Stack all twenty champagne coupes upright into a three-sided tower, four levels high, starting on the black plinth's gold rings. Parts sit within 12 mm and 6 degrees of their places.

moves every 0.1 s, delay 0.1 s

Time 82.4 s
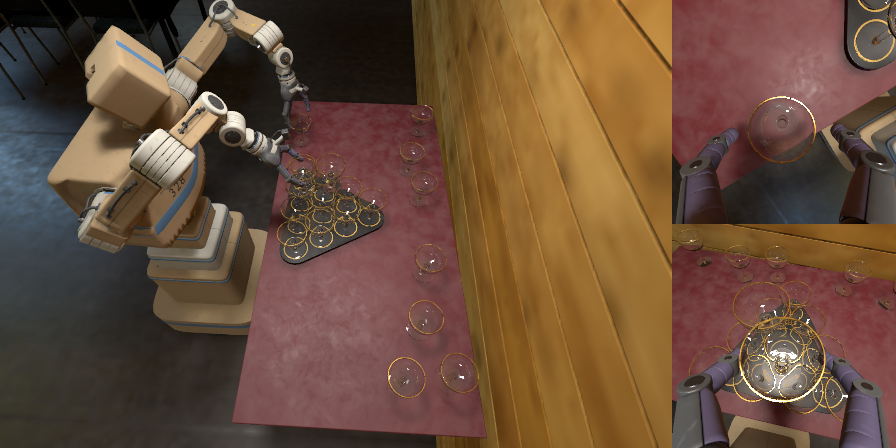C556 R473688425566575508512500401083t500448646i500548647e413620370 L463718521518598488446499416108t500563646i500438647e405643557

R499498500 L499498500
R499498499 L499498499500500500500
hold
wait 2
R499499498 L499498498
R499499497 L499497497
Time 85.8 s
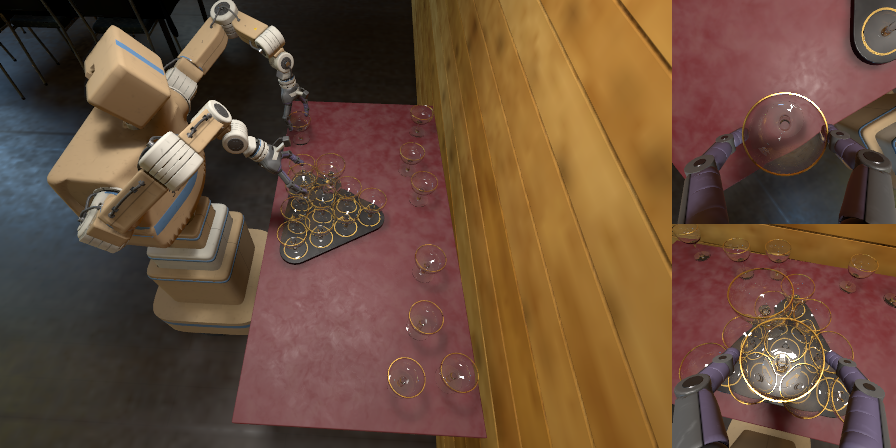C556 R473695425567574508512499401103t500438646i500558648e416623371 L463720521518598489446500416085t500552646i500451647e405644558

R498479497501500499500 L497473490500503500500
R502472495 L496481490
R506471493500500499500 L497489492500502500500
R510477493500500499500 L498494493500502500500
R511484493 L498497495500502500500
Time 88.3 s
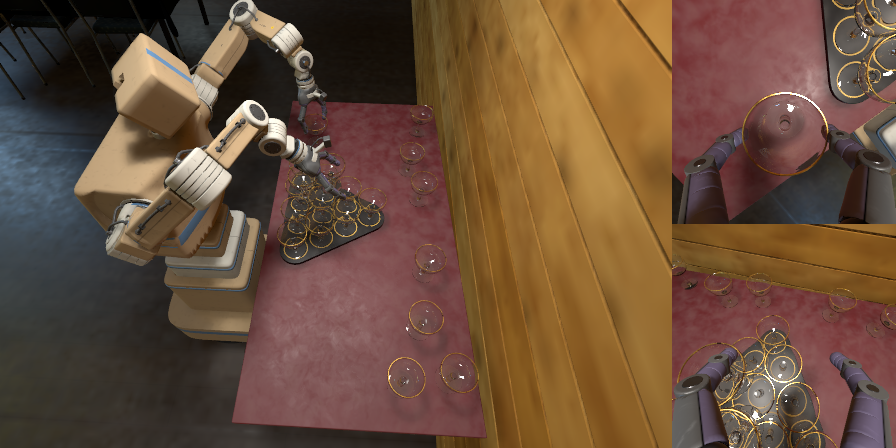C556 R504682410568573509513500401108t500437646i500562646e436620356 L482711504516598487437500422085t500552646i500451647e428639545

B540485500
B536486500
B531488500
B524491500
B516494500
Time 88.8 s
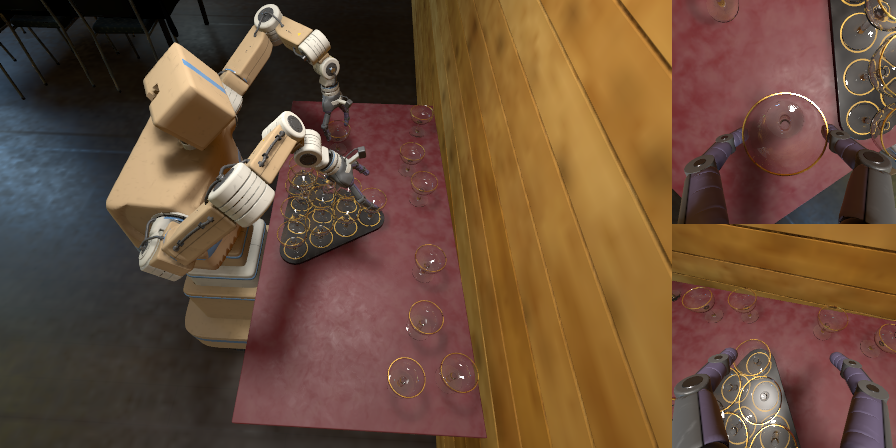C556 R524682402568573509513500401108t500437646i500562646e456620347 L502711495516598487438500422085t500552646i500451647e447639536

B508497500
hold
hold
hold
hold
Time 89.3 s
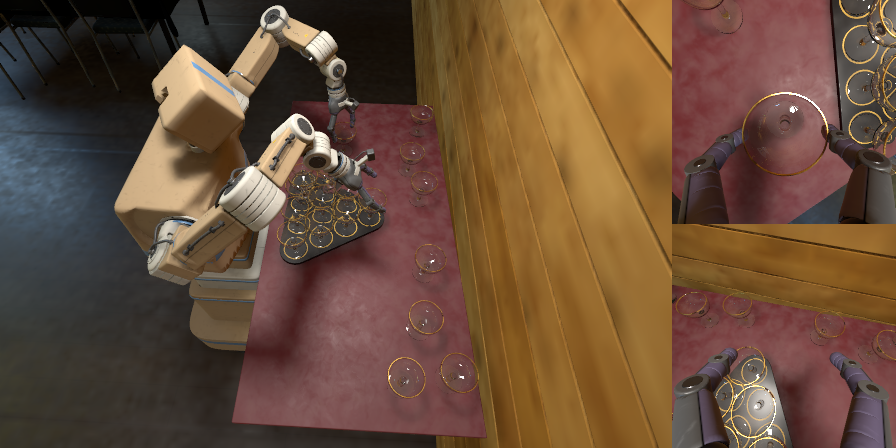C556 R528682400568573509513500401108t500437646i500562646e460620345 L506711493516598487438500422085t500552646i500451647e452639535

R504499488500499501500 L496493494500501500500
R508498477 L492487490500503500500e498490495
R512501466500498502500 L488481484501505500500e496484493
R515506460500497503500 L486477481501506500500e496483492
R518513456499497503500 L484475479500507500500
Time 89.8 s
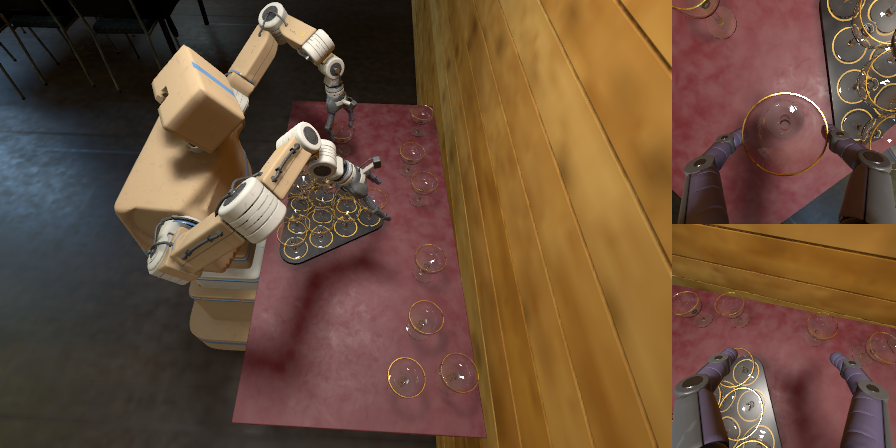C556 R531682392566574510514500401108t500437646i500562646e461621337 L504707489516598486434500424085t500552646i500451647e451635533

R518517456499497503500 L483476479500507500500
R518519455499497503500 L483476478500506500500
R517521455500497503500 L482476477500506501500
R517522456500498503500 L481477476500507501500
R517523456499498502500 L481479475499507500500
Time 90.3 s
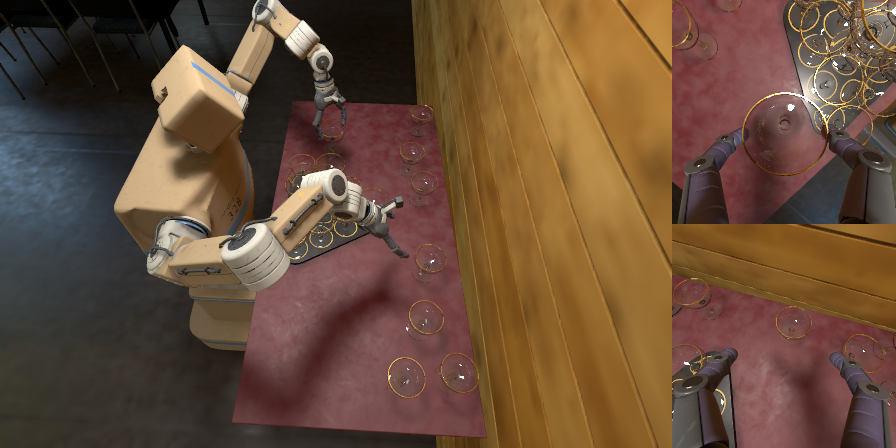C556 R541692368561579513520500402108t500437646i500562646e464629318 L495695478514598485426501433085t500552646i500451647e448628529

R517523457499497502500 L481483474499507500500
R517523458500497503500 L480487472500508501500
R517523458500497503500 L480491471500508501500
R517524458499497502500 L480494471500508501500
R516523459499498502500 L480497472500507500500
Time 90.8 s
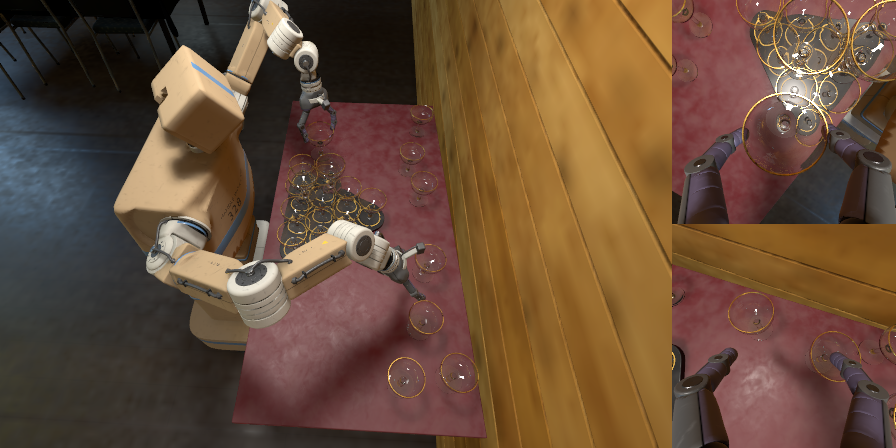C556 R551706345555582515525501403108t500437646i500562646e465639307 L485687464512598483417500444085t500552646i500451647e448621523

R515521462499498502500 L482499473499506500500
R512516469499498502500 L485501478499506501500
R509512477499498501500 L488501484499505501500
R505507486 L492500490
R502503493500500500500 L495499495
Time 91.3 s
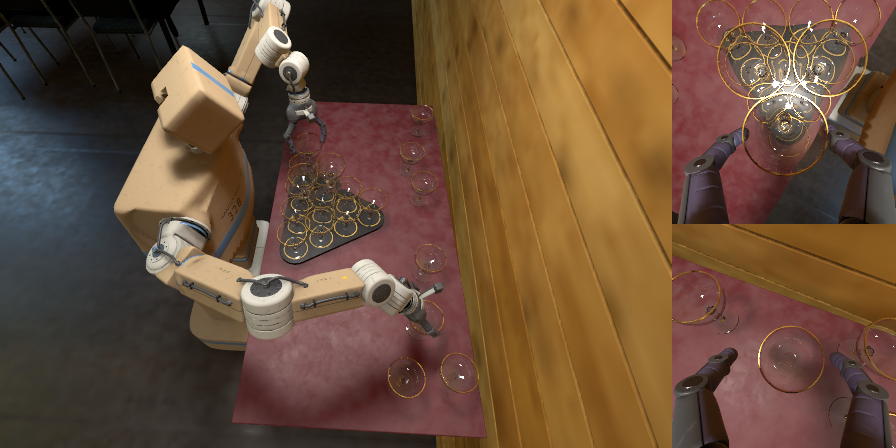C556 R559717327551585516530500405108t500437646i500562646e468648306 L477687451509598482411500454085t500552646i500451647e451619517

L497499498500501500500
R499499500
hold
hold
hold
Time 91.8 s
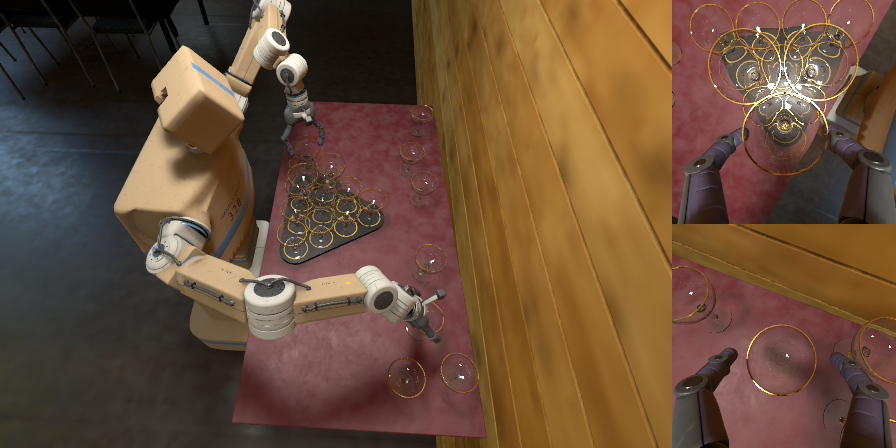C556 R560718324551585516530500405108t500437646i500562646e469649306 L476687449509598482411500455085t500552646i500451647e451618516

hold
R499498501 L499499501
R499498502 L499499502
hold
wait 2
R497504500t500507500i500495500 L498503500
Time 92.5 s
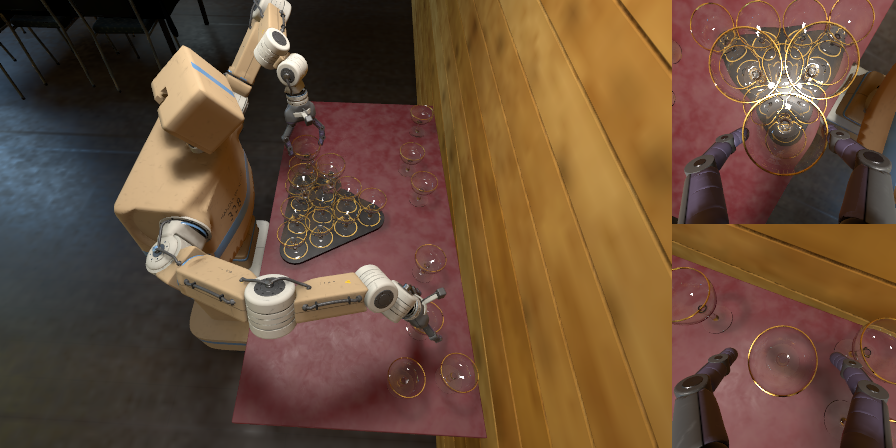C556 R560718325551585516530500405108t500437646i500562646e469649306 L476688450509598482411500455085t500552646i500451647e451618516

R496510500499500500500 L498507501
R497512500t500505500i500495500 L498508501
R498512500i500494500 L498507501
R498509500i500494500 L498507501499500500500
R498506500t500501500i500494500 L499506500
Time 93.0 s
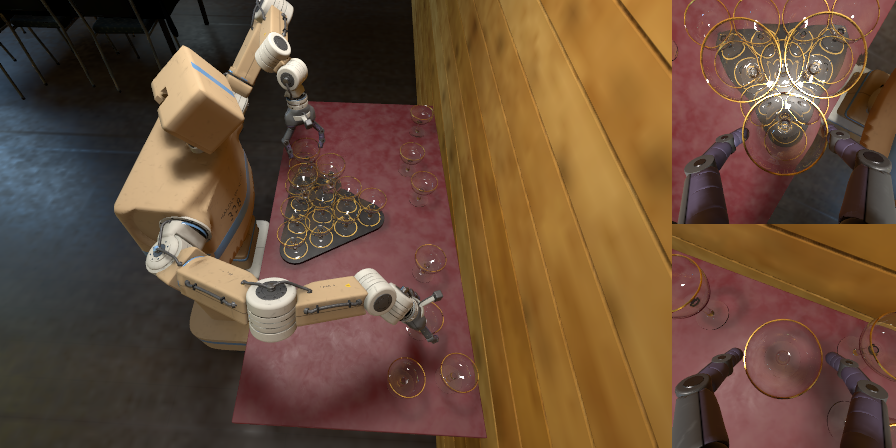C556 R559723325551585515530500405096t500444646i500556646e469651305 L475691450509598482411500455085t500552646i500451647e452620517

Rt500502499i500494500 L499504500
Rt500503499i500494500 L498502500
Rt500504500i500499500 L498501500
Ri500493501 L499500501
Rt500509501i500486500
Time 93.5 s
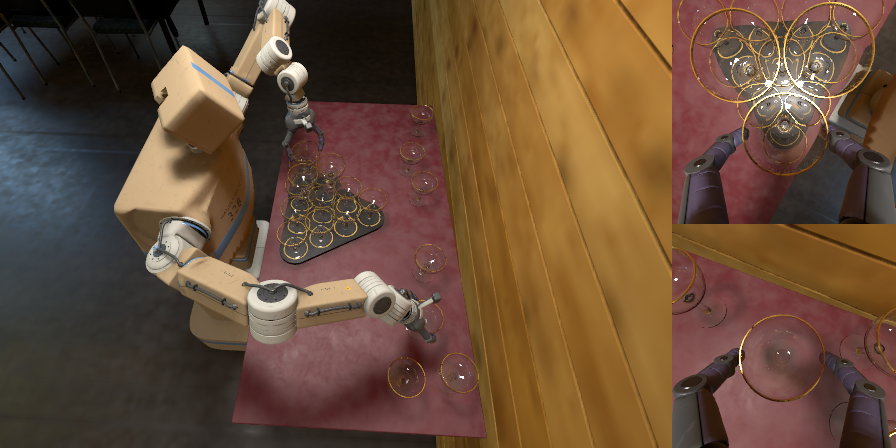C556 R559725325551585515530500405088t500445646i500551646e469652305 L475694450509598481411500455085t500552646i500451647e454621517

Rt500513501i500478499 L499499500
Ri500480499
Rt500515500i500479498
Lt500489500i500516500
Lt500496500i500505500
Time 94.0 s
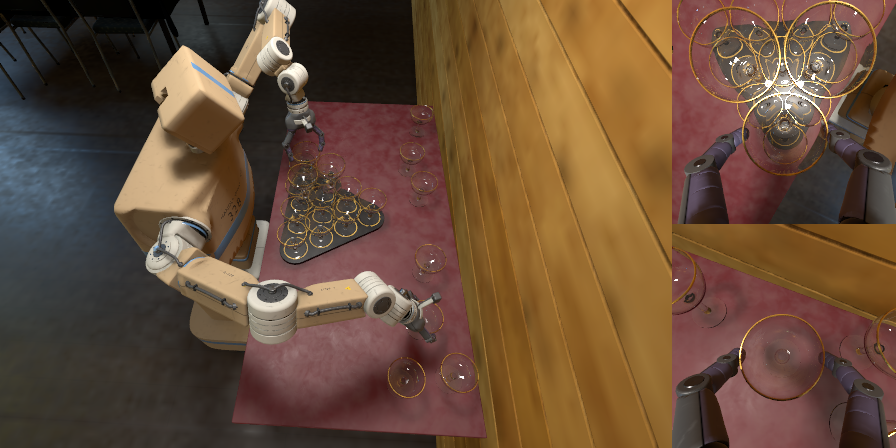C556 R559725325551585515530500405085t500447646i500549647e469652305 L475695450509598481411499455085t500552646i500451647e454621517

R499498501 Lt500501500i500499500
R499497500501500500500 Lt500503500i500497500
Lt500505500i500495500
R498493500500500500500 Lt500512500i500489500
R498488502 Lt500508500
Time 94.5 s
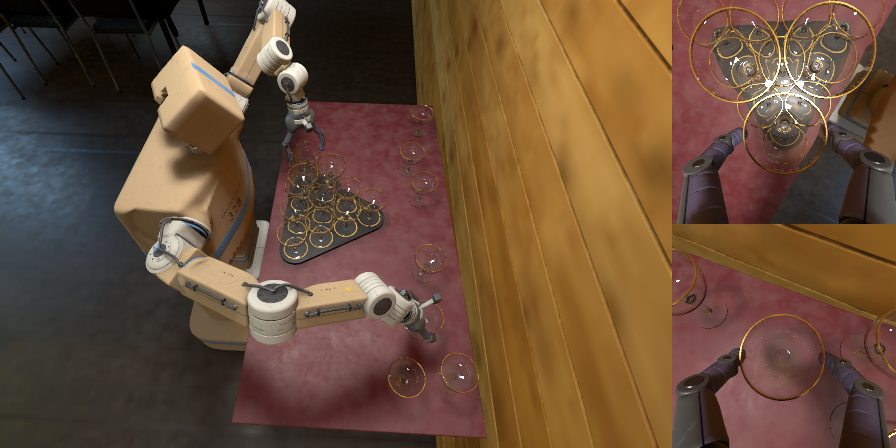C556 R559725325550585516530501405085t500447646i500549647e469652305 L475694450509598481411500455094t500557646i500446647e454621517

R496479505500498500500 L499494502500499499500t500504500
R493472508500495500500 L499488504
R487466515500491500500 L503480507500497499500t500499500
R482466521500487500500 L509475510499495499500e488493502
R478468527500484500500 L521474514498491499500
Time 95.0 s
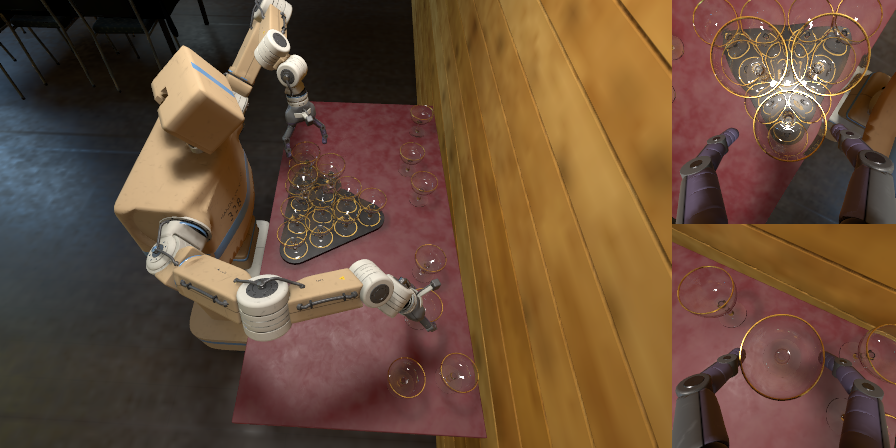C556 R555712330549585521539500408085t500447646i500549647e466646305 L477688452511598481412501452108t500563646i500438647e451620518

R475472530500483500500 L532477517497487498500
R474476532500483501500 L540486517497485497500
R474477534500483501500 L545497517497484496500
R473478536500482500500 L547507516497484496500
R471480538500482500500 L547513516497485496500
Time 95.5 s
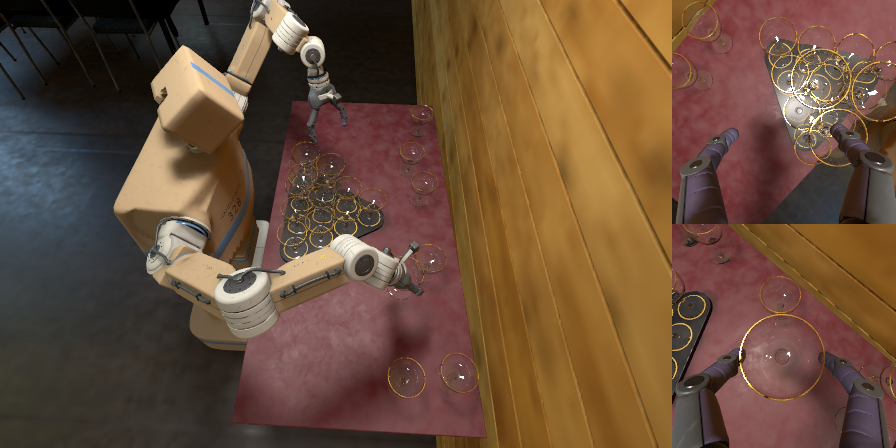C556 R542699347540585535566500425085t500447646i500549647e461636303 L497681461519596479427500432108t500562646i500438647e450620520

R470482538501483501500 L545517514498486495500
R470483538501482501500e497488508 L544519513498486495500e516512497
R470485538501482500500 L544521513497486495500e516513496
R471487538500483500500 L543521513497486494500
R470489539500483500500 L543522513498486494500
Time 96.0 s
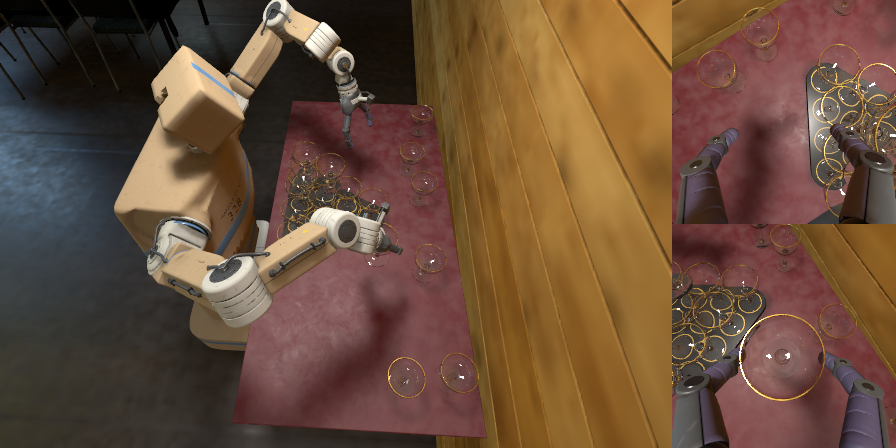C556 R527691368527585546586500450085t500447646i500549647e458630306 L522691468530593480447499415108t500562646i500438647e458626518

R470490539501483500500 L543523512498486494500
R470492540501482501500 L543524512498486494500
R470493540500482501500 L543524511498486494500
R470495539500483500500 L542523511499486494500
R469496539501483500500 L542524511499486494500
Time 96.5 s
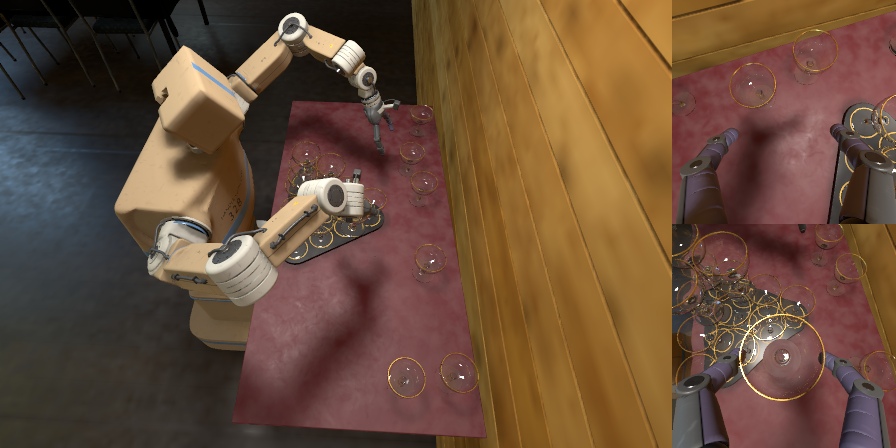C556 R511687390510585551598500480085t500447646i500549647e459626313 L546704475543589486470500405108t500562646i500438647e468635515

R471498537501483500500e504493523 L540523510499487494500
R474499534501485500500e503492525 L537521508500488494500
R478500529500487500500e503495522 L531517506500490495500
R483500522501490500500e503498518 L524513504500492496500
R489500513501494500500e502499512 L515508502500495497500
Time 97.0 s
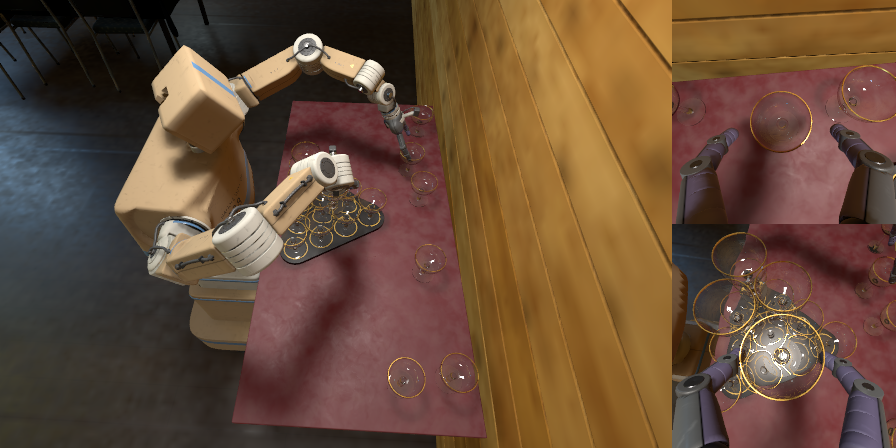C556 R497687409496585552600500508085t500447646i500549647e461622325 L566715481551586496491500400108t500562646i500438647e478645505

R494500506500497500500 L507504500500497498500
hold
R498498500
R498498499501500500500
hold
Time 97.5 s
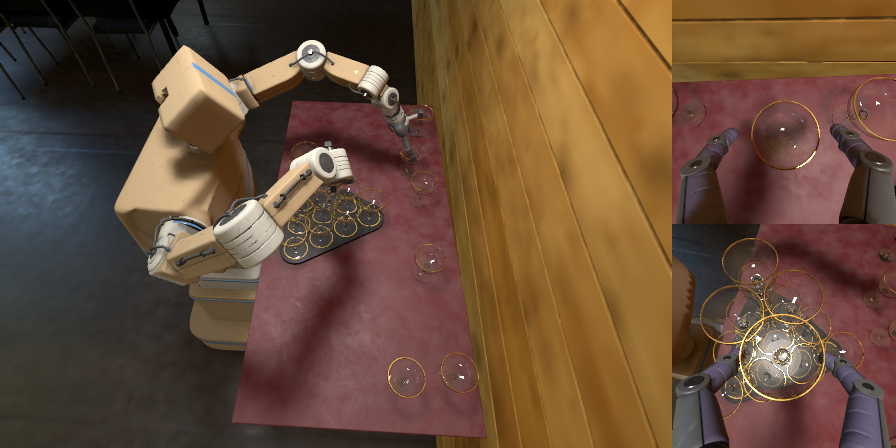C556 R495687412494585552599500512085t500447646i500549647e461622328 L569717481553585498495500400108t500562646i500438647e480648502

hold
hold
R499499498
L498498499
R500499498
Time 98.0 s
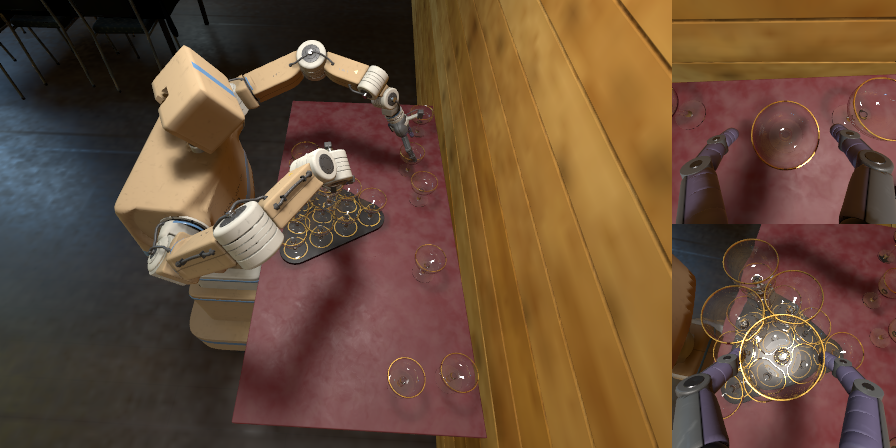C556 R495687411494585553599500512085t500447646i500549647e461622327 L569717481553585498495500400108t500562646i500438647e480648502

hold
hold
R498498499
R498500499 L499501499t500495500i500504500
R498505499 L499507498500501500500
